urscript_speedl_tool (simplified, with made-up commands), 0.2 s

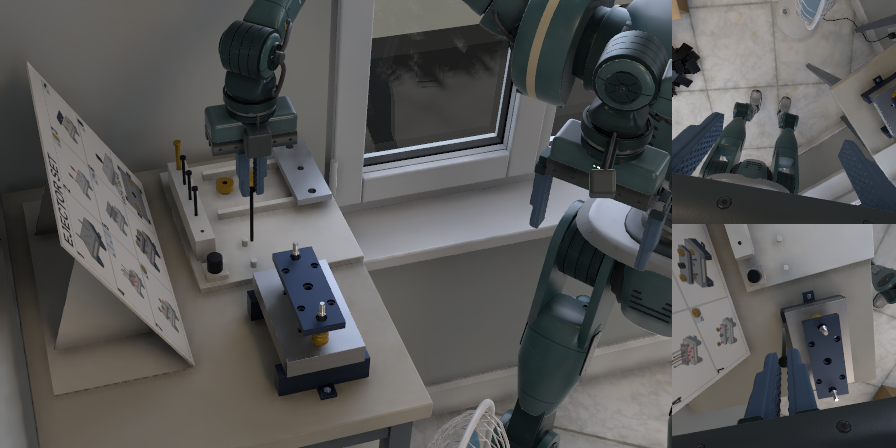R -76 933 1167, 0 100 0, 95 0 30, 8. L 304 782 909, 0 100 0, -85 0 53, 110. Base. Camera 1171, 3 65 76, 100 -4 0

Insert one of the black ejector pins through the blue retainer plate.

right: speedl(in_tool([-0.220, 0.070, -0.043, 0.00, 0.00, 0.00]), a=5)
right: rq_move(254)
left: speedl(in_tool([0.000, 0.000, 0.000, 0.00, 0.00, 0.00]), a=5)
left: rq_move(0)
set_base([0.000, 0.000, 0.00])
